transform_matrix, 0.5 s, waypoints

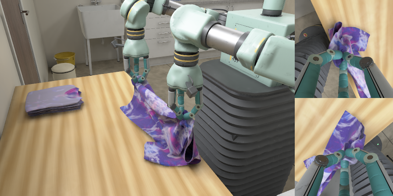R 487 -108 159, 0 0 -100, -98 -20 0, 3, tips 0 -5 148, 11 5 147, -10 8 148. L 449 165 159, 0 0 -100, 98 19 0, 3, tips 0 5 147, 11 -6 145, -9 -7 147. Base. Camera 731 632 509, -31 -82 -49, -93 36 0
right matrix: 0.198 -0.980 0.002 0.487 -0.980 -0.198 0.004 -0.108 -0.004 -0.002 -1.000 0.159; gripper: 0.003; thumb: 0.000 -0.005 0.148; index: 0.011 0.005 0.147; middle: -0.010 0.008 0.148
left matrix: -0.187 0.982 -0.004 0.449 0.982 0.187 0.003 0.165 0.004 -0.004 -1.000 0.159; gripper: 0.003; thumb: 0.000 0.005 0.147; index: 0.011 -0.006 0.145; middle: -0.009 -0.007 0.147
base: 0.000 0.000 0.000

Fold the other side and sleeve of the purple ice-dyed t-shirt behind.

right matrix: 0.194 -0.981 -0.010 0.487 -0.981 -0.194 0.002 -0.108 -0.004 0.010 -1.000 0.149; gripper: 0.026; thumb: 0.000 0.019 0.132; index: -0.017 -0.009 0.126; middle: 0.020 -0.012 0.124
left matrix: -0.188 0.982 -0.002 0.453 0.982 0.188 -0.006 0.165 -0.006 -0.003 -1.000 0.151; gripper: 0.020; thumb: 0.000 -0.019 0.132; index: -0.013 0.007 0.128; middle: 0.018 0.011 0.126
